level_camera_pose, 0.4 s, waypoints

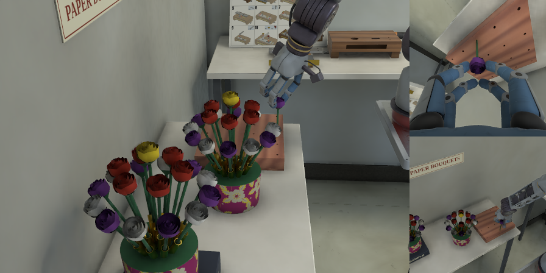R 155 470 1095, -30 91 29, -70 -1 -72, 24, tips 18 -20 146, 18 20 146, -18 9 143, -18 -8 143. Camera 575, -2 47 88, 100 5 0
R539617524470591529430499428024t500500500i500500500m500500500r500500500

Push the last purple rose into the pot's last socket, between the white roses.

R539601514460588525431489429009t500503500i500497500m500508503r500493502
